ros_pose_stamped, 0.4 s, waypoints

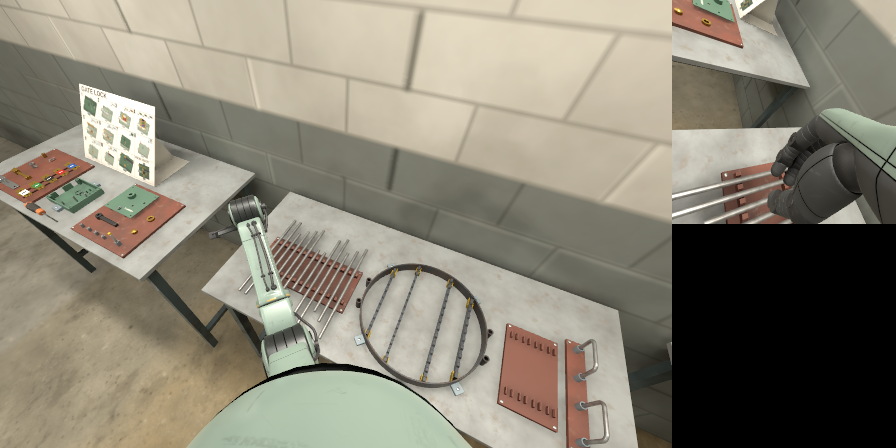R 703 222 209, -7 -6 -100, 96 26 -8, 15, tips 19 39 148, 31 74 150, 8 73 150, -13 48 80. Head -3 49. Camera 108 -5 957, 66 -4 -75, -6 -100 0
pose: {position: {x: 0.7031, y: 0.2219, z: 0.2092}, orientation: {x: -0.606, y: -0.794, z: 0.047, w: 0.008}}
gripper: {position: 0.0154}
thumb: {thumb_x: 0.0191, thumb_y: 0.0389, thumb_z: 0.1484}
index: {index_x: 0.0305, index_y: 0.0736, index_z: 0.1502}
middle: {middle_x: 0.0083, middle_y: 0.0732, middle_z: 0.1495}
ring: {ring_x: -0.0135, ring_y: 0.0484, ring_z: 0.0799}
head: {pan: -0.057, tilt: 0.849}

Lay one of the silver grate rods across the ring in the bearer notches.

pose: {position: {x: 0.7464, y: 0.2211, z: 0.2255}, orientation: {x: -0.419, y: -0.906, z: 0.062, w: 0.014}}
gripper: {position: 0.0158}
thumb: {thumb_x: 0.0190, thumb_y: 0.0390, thumb_z: 0.1485}
index: {index_x: 0.0305, index_y: 0.0739, index_z: 0.1503}
middle: {middle_x: 0.0083, middle_y: 0.0731, middle_z: 0.1496}
ring: {ring_x: -0.0135, ring_y: 0.0483, ring_z: 0.0795}
